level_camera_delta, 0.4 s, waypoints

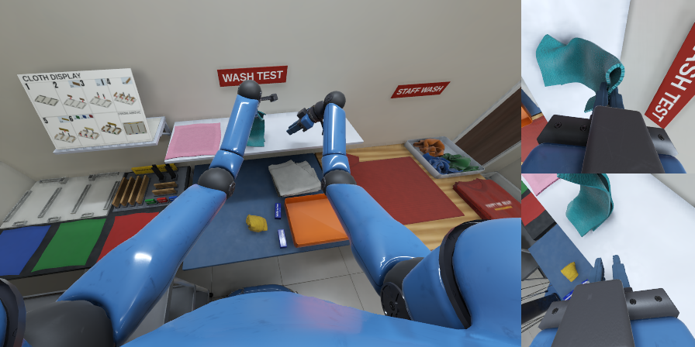R 143 515 662, -58 77 26, 41 0 91, 19. L -37 449 706, -1 74 67, -1 -67 74, 7. Base. Head -6 52. Camera 1761, 0 79 62, 100 0 0

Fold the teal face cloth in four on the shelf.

R500500500500500500500 L498521517503500500494 B500500500 E500500
